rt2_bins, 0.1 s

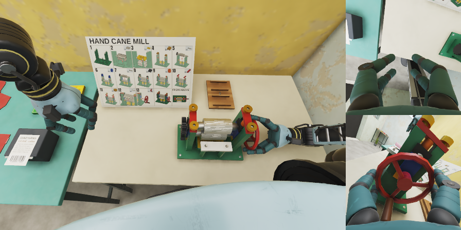R 278 -348 97, 27 96 0, 77 -22 60, 110, tips 19 -60 131, 19 66 130, -19 68 130, -19 -63 131. L 362 169 275, -1 0 -100, 0 -100 0, 32, tips 19 24 131, 19 -24 131, -19 -24 131, -19 24 131. Base. Camera 116 -20 650, 48 -11 -87, -23 -97 0

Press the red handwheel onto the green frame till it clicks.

0 127 127 128 128 128 128 39 128 128 128 128 129 128 128 128 128 128 128 128 128 128 128 128 128 128 180 128 128 128 128 128 128 128 128 128 128 128 128 128 128 128
